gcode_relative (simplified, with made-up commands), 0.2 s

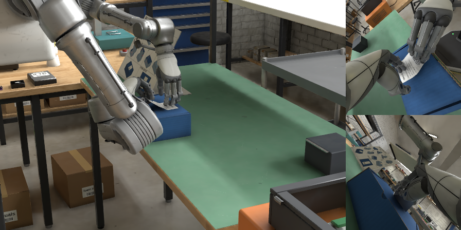R 449 134 896, 75 32 -58, 36 54 76, 0, tips 18 49 132, 25 56 135, 6 56 133, -12 50 130. L 524 157 884, -2 25 -97, -5 97 25, 49, tips 13 -18 134, 25 -82 135, 7 -83 135, -12 -85 132. Base. Camera -109 -1514 1477, 35 87 -35, 93 -37 -2

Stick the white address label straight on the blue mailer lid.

T1 G91 G1 X-0.1 Y-0.2 Z-0.9
T1 M100 (ring) 1.0 -1.1 -0.9
T2 G91 G1 X-0.7 Y0.7 Z-3.3 A0.0 B0.0 C0.0 S50.2
